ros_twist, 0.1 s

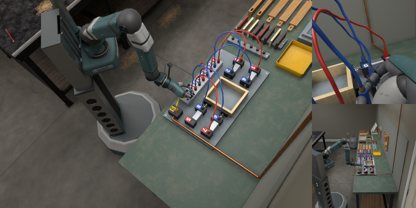R 487 -320 908, 82 0 -58, 6 -99 8, 2, tips 18 34 106, 18 57 108, 6 45 63. Base. Camera 326 -1014 2100, -3 50 -87, 96 -22 -16

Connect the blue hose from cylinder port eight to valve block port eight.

twist: {linear: {x: 0.010, y: 0.000, z: -0.021}, angular: {x: -0.03, y: -0.08, z: 0.04}}
gripper: {position: 0.000}
thumb: {thumb_x: 0.000, thumb_y: 0.000, thumb_z: 0.000}
index: {index_x: 0.000, index_y: 0.000, index_z: 0.000}
middle: {middle_x: 0.000, middle_y: 0.000, middle_z: 0.000}
cmd_vel: {linear: {x: 0.000, y: 0.000}, angular: {z: 0.00}}
